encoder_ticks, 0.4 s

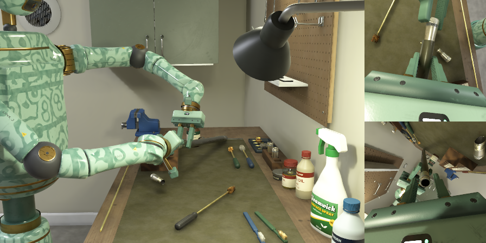R joints 47 1 -59 65 -87 44 -129, 479 190 1052, 8 97 -22, -70 -11 -71, 37. L joints 98 52 -122 81 -62 67 71, 486 272 1040, -5 -55 -84, -99 12 -1, 28. Torso joints 452. Base. Camera 827 -1016 1397, -25 95 -20, 97 26 -1
2578,2060,1381,2792,1055,2545,577,37,3169,2640,661,2968,1342,2811,2860,28,452,0,0,2048

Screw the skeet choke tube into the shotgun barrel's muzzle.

2578,2059,1382,2791,1055,2549,286,37,3172,2640,660,2968,1338,2819,2848,0,452,0,0,2048
